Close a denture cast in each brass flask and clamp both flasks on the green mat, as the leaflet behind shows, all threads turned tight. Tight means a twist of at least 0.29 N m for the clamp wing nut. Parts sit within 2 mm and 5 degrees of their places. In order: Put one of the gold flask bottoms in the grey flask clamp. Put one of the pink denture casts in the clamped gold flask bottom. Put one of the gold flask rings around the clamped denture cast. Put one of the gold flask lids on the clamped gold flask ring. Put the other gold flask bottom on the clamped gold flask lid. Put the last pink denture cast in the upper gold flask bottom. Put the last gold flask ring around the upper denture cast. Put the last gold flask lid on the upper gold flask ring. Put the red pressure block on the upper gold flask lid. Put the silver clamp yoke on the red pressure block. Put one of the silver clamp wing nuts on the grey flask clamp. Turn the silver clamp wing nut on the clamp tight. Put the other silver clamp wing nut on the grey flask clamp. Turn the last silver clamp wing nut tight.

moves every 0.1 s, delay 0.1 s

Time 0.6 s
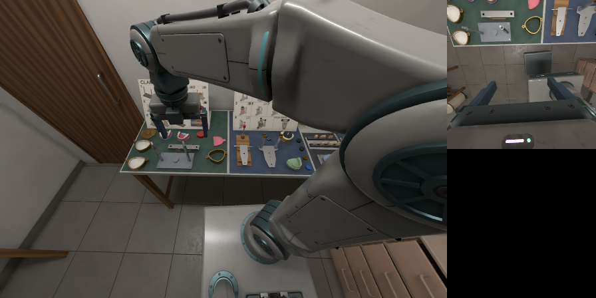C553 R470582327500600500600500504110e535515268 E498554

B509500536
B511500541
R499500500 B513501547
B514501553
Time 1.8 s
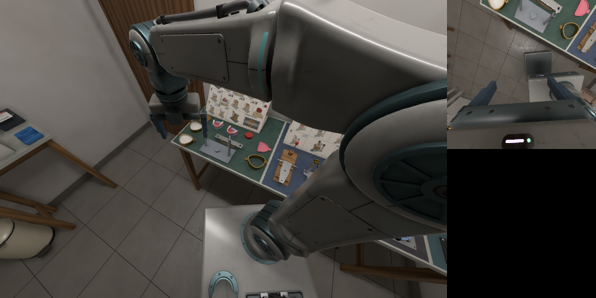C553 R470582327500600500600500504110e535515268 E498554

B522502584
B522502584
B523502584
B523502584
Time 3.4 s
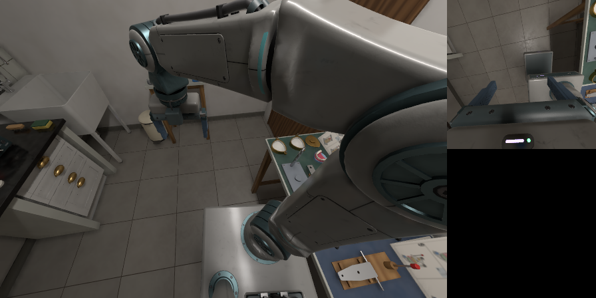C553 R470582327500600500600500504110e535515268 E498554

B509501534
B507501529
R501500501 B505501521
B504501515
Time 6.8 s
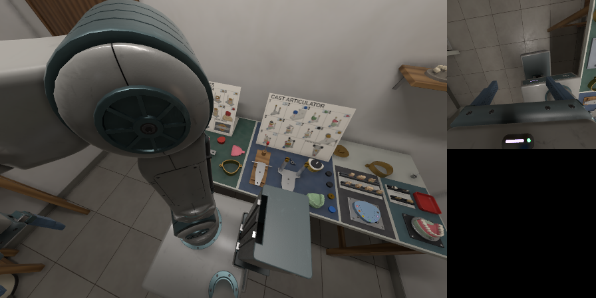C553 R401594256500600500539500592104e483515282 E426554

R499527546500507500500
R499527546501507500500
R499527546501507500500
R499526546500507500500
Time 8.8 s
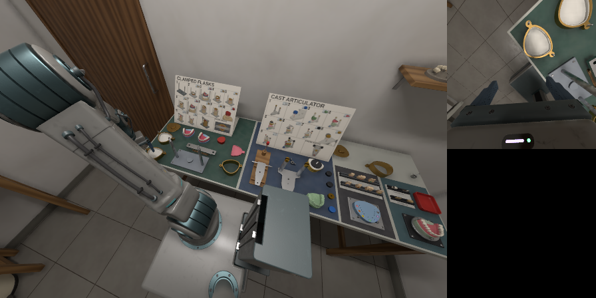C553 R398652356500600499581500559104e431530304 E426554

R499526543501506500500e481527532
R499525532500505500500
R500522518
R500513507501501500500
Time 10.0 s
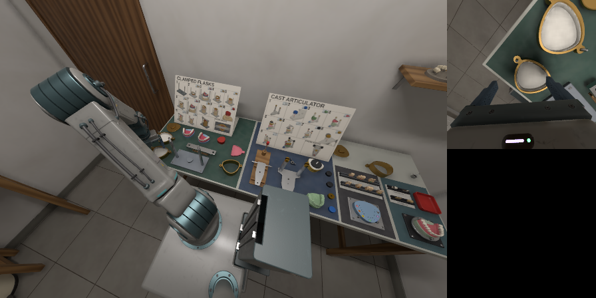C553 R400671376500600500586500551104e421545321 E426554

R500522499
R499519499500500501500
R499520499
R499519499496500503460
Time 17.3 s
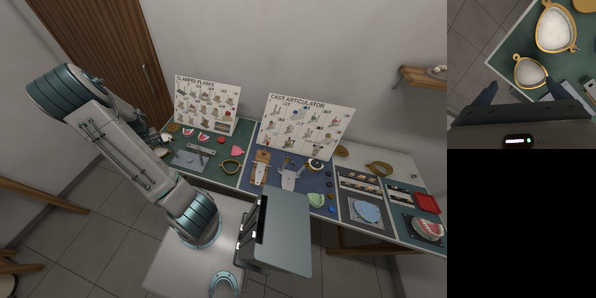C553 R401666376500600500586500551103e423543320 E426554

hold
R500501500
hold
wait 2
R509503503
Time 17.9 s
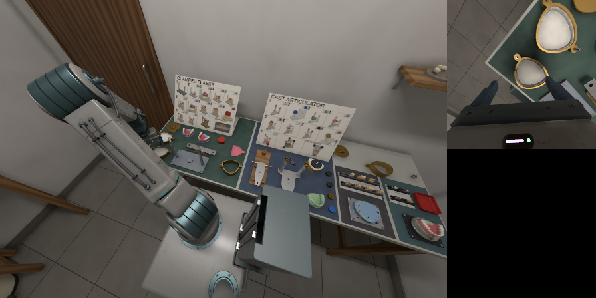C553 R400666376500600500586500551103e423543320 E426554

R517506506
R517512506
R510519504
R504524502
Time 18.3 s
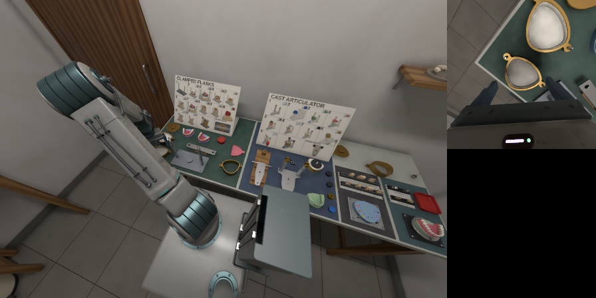C553 R406669378500600500586500550103e424543323 E426554

R501525500
R500521500
R499515500
R500508500
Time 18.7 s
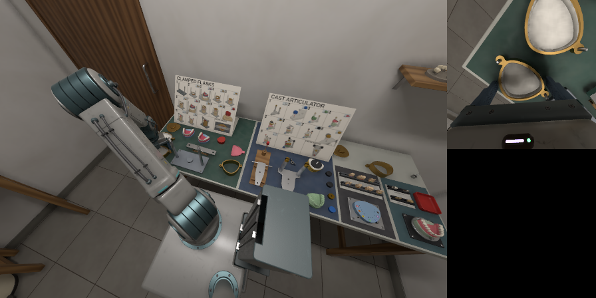C553 R407679378500600500586500551103e423549328 E426554

hold
hold
R500500500500500500460
R500500500500500500460
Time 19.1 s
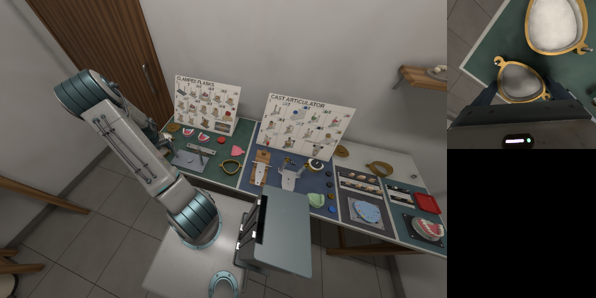C553 R407680378500600500586500551103e422550329 E426554

R500500500500500500460
R500500500500500500490
R500500500500500500490
R500500500500500500490
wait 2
R500488500
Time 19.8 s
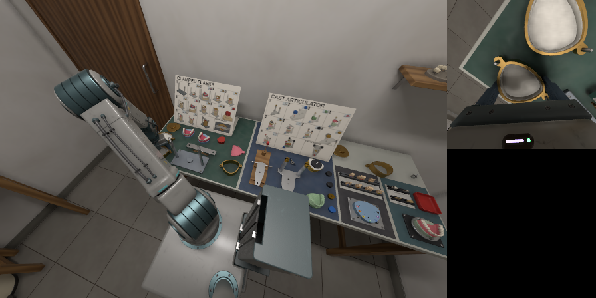C553 R407680378500600500586500551091e422550329 E426554

R500474500
R500459500
R500449499
R500444500e513474473
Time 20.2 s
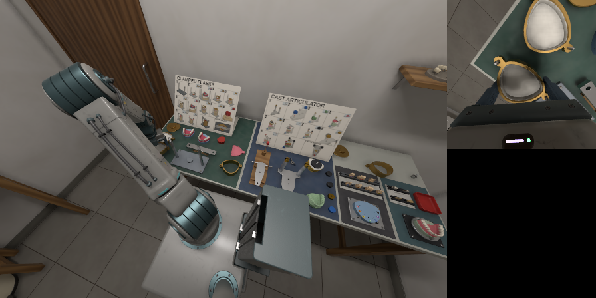C553 R407668378500600500586500551091e425544325 E426554

R500444500e514477475
R500445500
R502446500
R510449497
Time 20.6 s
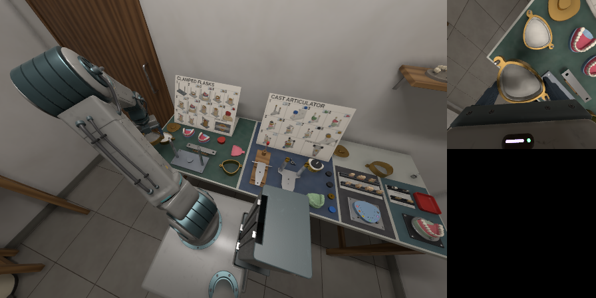C553 R407645378500600500586500551091e431534314 E426554

R520455494500501500500
R535470490500502500500
R545485487500502500500
R550493485500502500500
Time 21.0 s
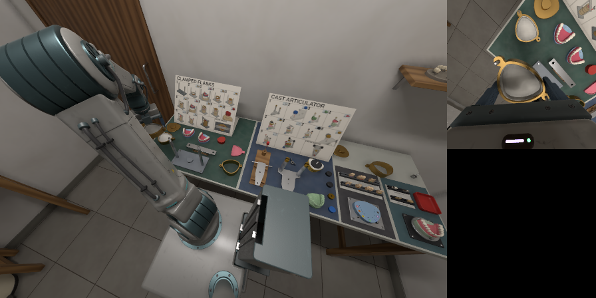C553 R418629375500600500587500549091e443525306 E426554

R551495484500503500500
R551496484500503500500
R550497485500502500500
R541497488500502500500
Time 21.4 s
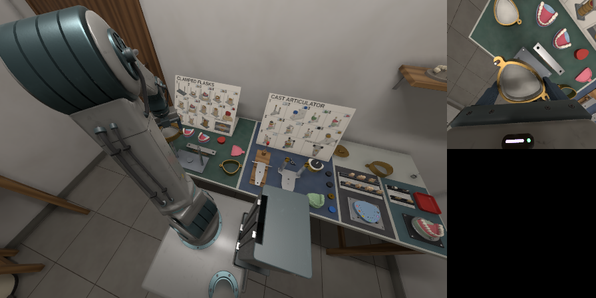C553 R440628369500600500589500546091e457519299 E426554

R530497491
R516498495
hold
hold
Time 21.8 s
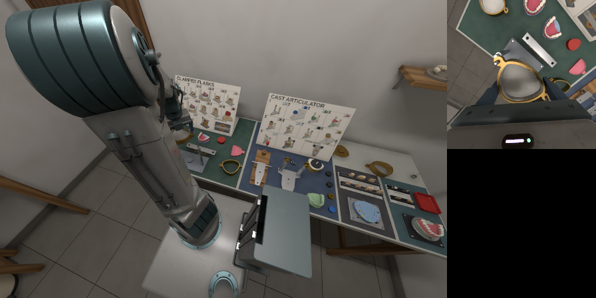C553 R451627365500600500590500544091e466517295 E426554

hold
hold
R500498500
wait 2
R501512500
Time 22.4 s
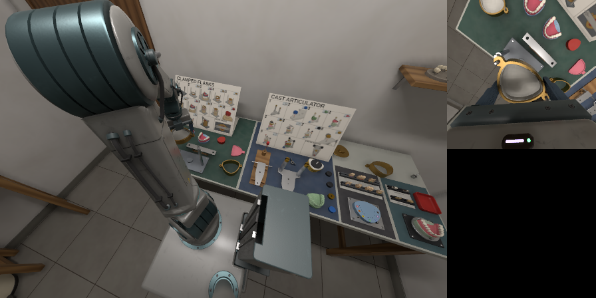C553 R451627365500600500590500544091e466517295 E426554

R501527500500501500500
R500540500
R501547500
R502551500
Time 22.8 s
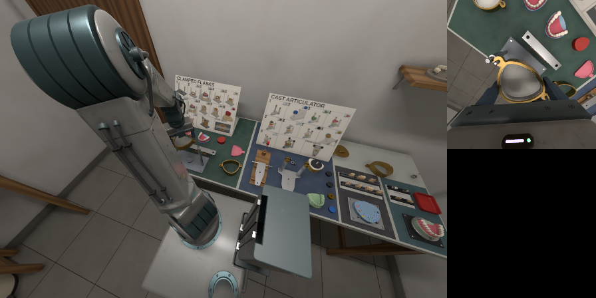C553 R451641365500600500590500544091e459519301 E426554

R502551500
R502549500
R502545500
R502536500
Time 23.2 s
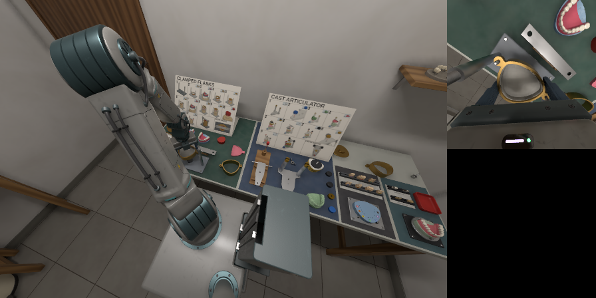C553 R452663366500600500590500544091e449528318 E426554

R501524499
R500511499
hold
hold
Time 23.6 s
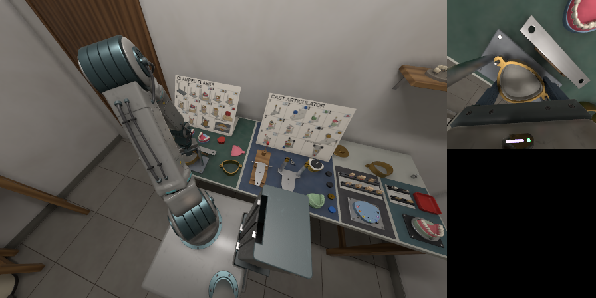C553 R452673365500600500590500544091e447534328 E426554

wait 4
R500500499
R500502499
R500503499501500500500
R500503500
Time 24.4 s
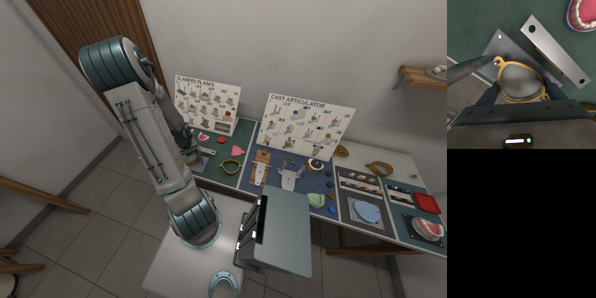C553 R452673365500600500590500544091e447534329 E426554

R501502500
R500502500
R500502500
R500502500
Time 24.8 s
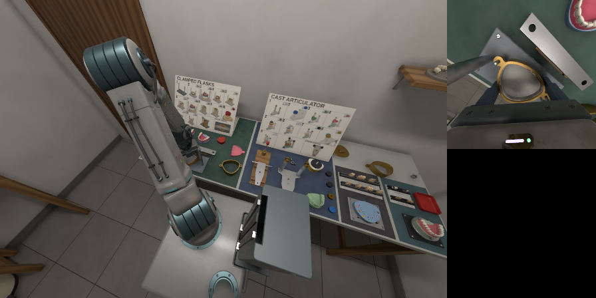C553 R452675365500600501590499544091e448535331 E426554

R500504500500500500500
R500505500
hold
hold
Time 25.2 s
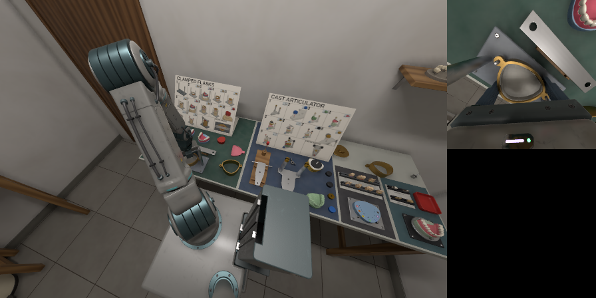C553 R452677365500600500590500544091e448536333 E426554

hold
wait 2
R500502499500500500510
R500502499500500500508
R500501500
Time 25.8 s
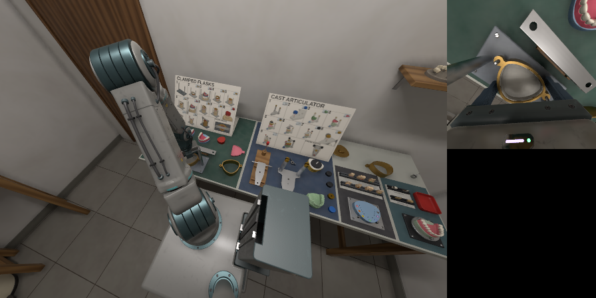C553 R452678365500600500590500544100e448537333 E426554

hold
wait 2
R500487500
R500473501500501500500
R502463506500505500500
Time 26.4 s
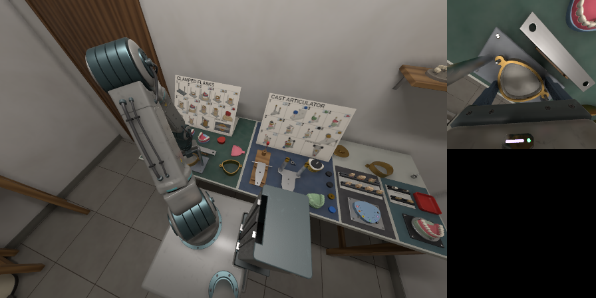C553 R452674365500600501590500544099e448536331 E426554

R505460514500510500500
R509470528500519499500e493496488
R513484540499528499492e487510509
R515495547499533500500e486519523
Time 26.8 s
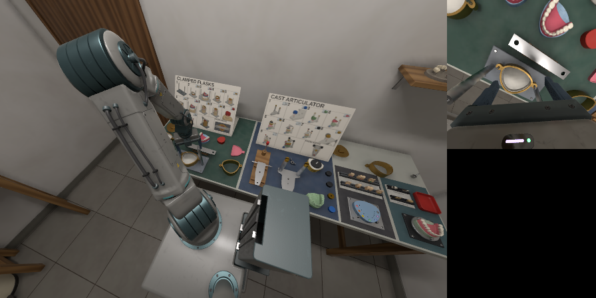C553 R455660374501600501597499524099e447530322 E426554

R516499549500535500500
R517499548500535500500
R516500548500534500500
R515506545501531500500
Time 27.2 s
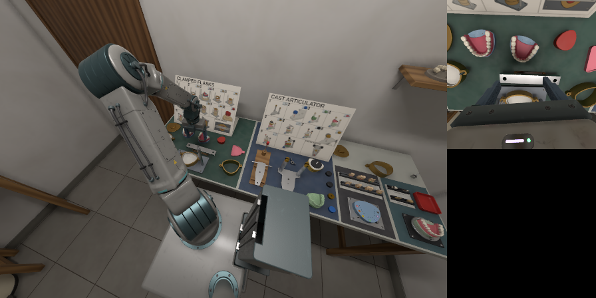C553 R462659395500600499596499472091e441539332 E426554

R513512539501527500500
R508518524500518500500
R503521511500508500500
R500515502
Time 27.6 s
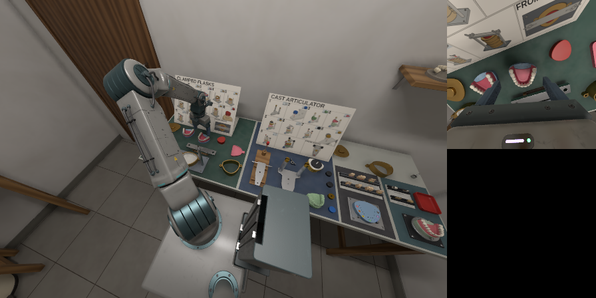C553 R466665408500600499581499442091e439551344 E426554

R500505500501500500500
hold
hold
hold
R503511499500501500500
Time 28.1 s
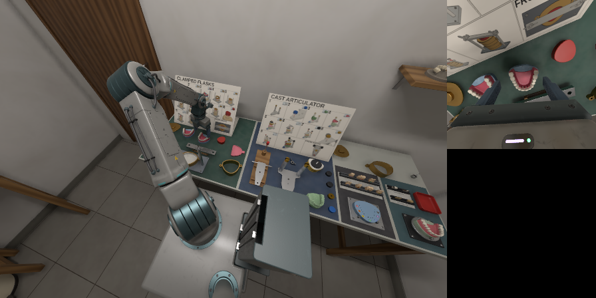C553 R466668409500600500581500441091e439553346 E426554

R507522499500502500500
R505524499
R502519500
R500510499
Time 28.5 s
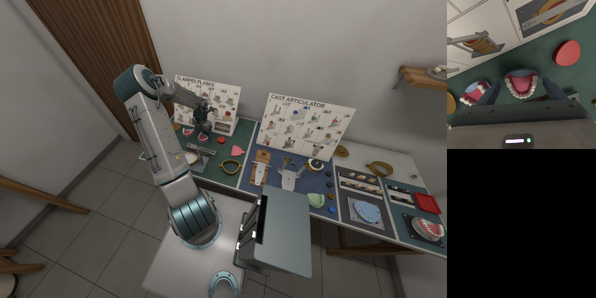C553 R468675408500600499580500440091e440557349 E426554

hold
hold
R500500500500500500460
R500500500500500500460
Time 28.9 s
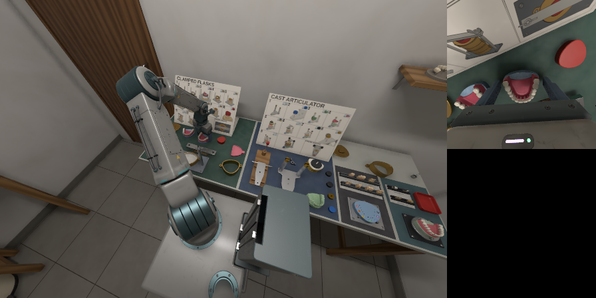C553 R468677408500600500580500440091e440558351 E426554

R500500500500500500460
R500500500500500500490
R500500500500500500490
R500500500500500500490
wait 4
R500487499
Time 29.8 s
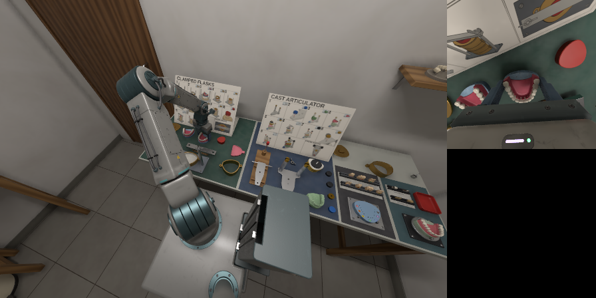C553 R468677408500600500580500440075e441558351 E426554

R499474497500499500500
R496464489500498500500
R492460481500496500500
R487465471500494500500e494470465
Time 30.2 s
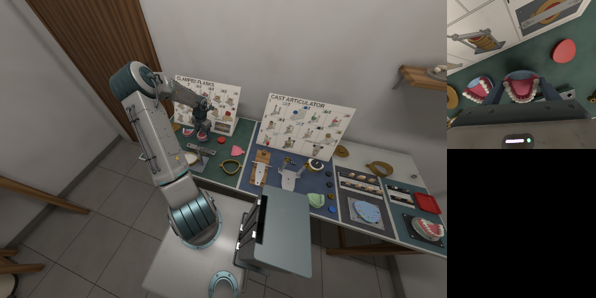C553 R467668406500600500581500441075e440552345 E426554

R485475462500492500500
R482485457500491499500
R482491455499490499500
R481494455499490500500
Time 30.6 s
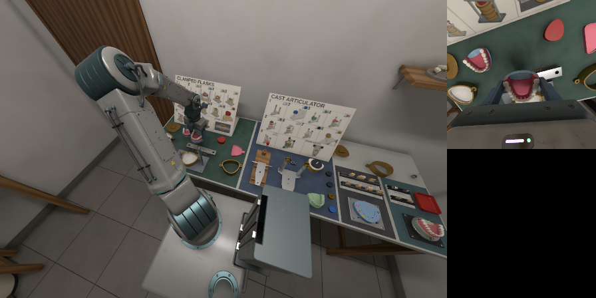C553 R461656392500600501587500450075e439539330 E426554

R481497456500490500500
R483510461500491500500
R486523468499493500500
R492527482
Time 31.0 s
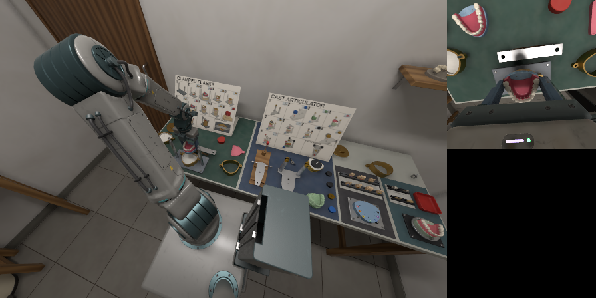C553 R453656373501600501593500464075e440531317 E426554

R498524493500499500500
R500514498
R500505499
R500500500
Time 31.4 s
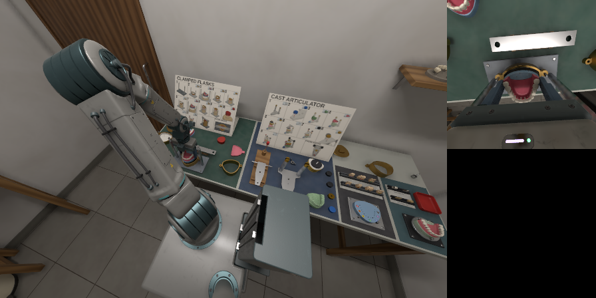C553 R451666368501600500594499467075e438534321 E426554

hold
hold
hold
hold
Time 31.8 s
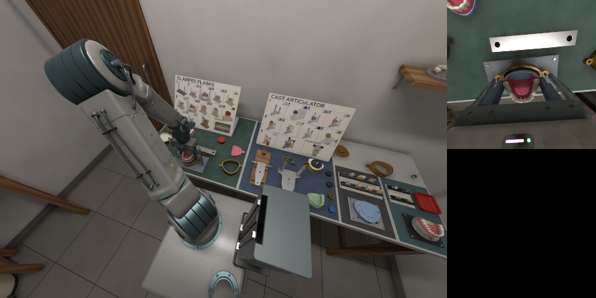C553 R451666368501600500594499467075e438534321 E426554

R501500501499500500500
R502500502498500501500
R502501501
hold
R499502500
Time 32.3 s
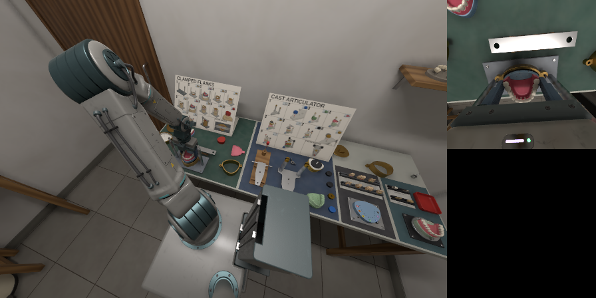C553 R452667368500600499594500467075e439534323 E426554

R499503500
R500503500
R501503500
R500504500
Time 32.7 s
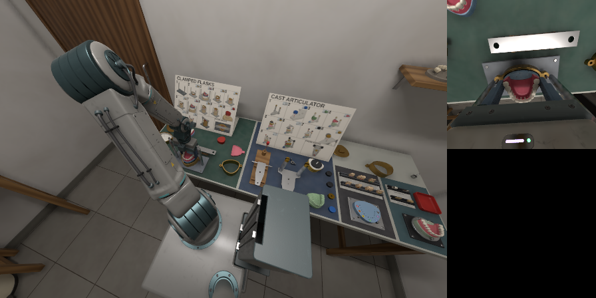C553 R452668368500600499594500467075e438535324 E426554

R500505500
R500505500
R500505500
hold
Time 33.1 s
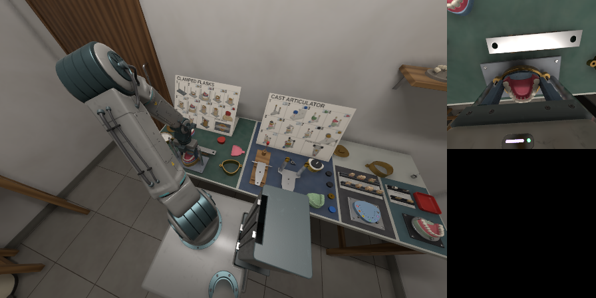C553 R452670368500600499594500467075e438536325 E426554

hold
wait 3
R500502500500500500510
R500502500500500500506
hold
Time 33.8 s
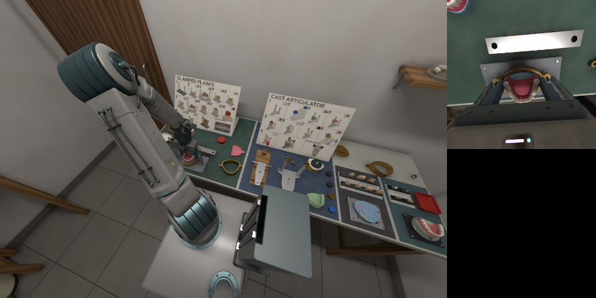C553 R452671368500600499594500467076e438536326 E426554

hold
hold
R500499500
hold
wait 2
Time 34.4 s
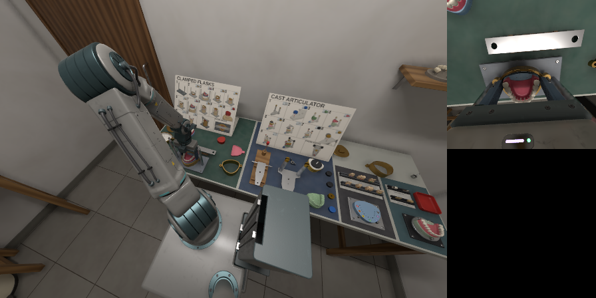C553 R452671368500600499594500467081e438536326 E426554

R500487500
R501473501
R505462505500501500500
R511460513500502500500
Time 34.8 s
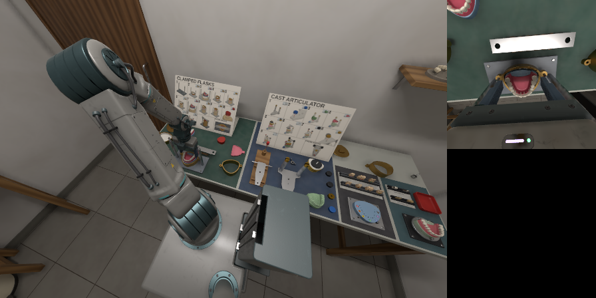C553 R452663369500600499594500467081e439533322 E426554

R520471525500503500500e506495497
R530485531500504500523
R539497523500507500500
R546502508500510500500
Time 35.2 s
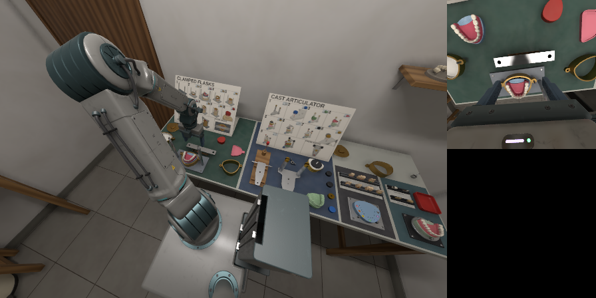C553 R462653379500600499592500462102e443531320 E426554

R547504490500511499500
R545505479500512499500
R541506472501512500500
R540506468501512500500
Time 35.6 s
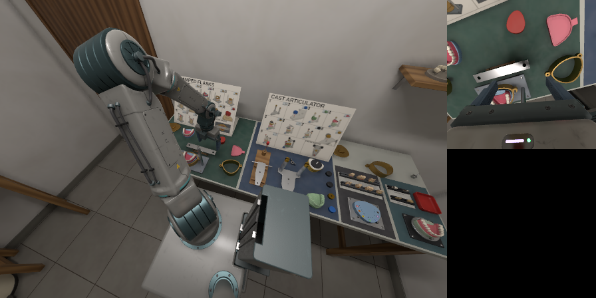C553 R482655374500600499584500446104e450531325 E426554

R539505466500511500500
R537506466500511500500
R535511469500511499500
R531516474500509499500
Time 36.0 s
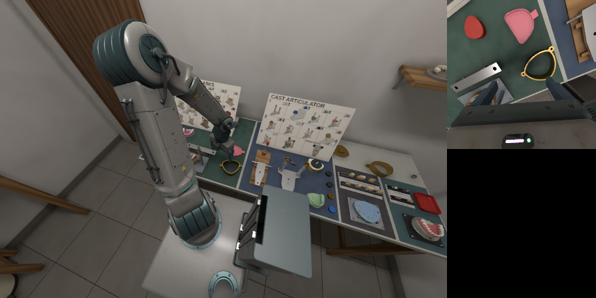C553 R499657360499600500574500433104e460528324 E426554

R519521484500506500500
R508523492
R502515497
hold
